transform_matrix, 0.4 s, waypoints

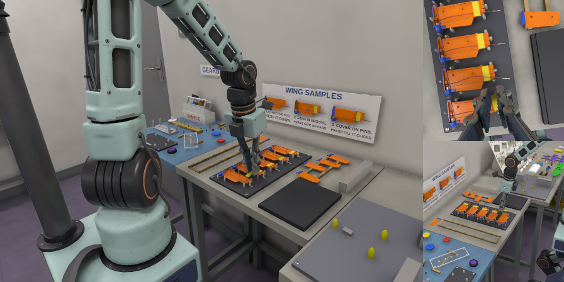R 411 33 49, 18 2 -98, 10 -100 0, 12. Base. Camera -116 -423 423, 59 71 -38, 75 -66 -7
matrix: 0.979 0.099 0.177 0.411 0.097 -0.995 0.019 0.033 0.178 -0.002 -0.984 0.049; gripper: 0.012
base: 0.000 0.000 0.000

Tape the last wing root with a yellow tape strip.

matrix: 0.984 0.002 0.180 0.401 0.002 -1.000 0.002 0.046 0.180 -0.001 -0.984 0.044; gripper: 0.009
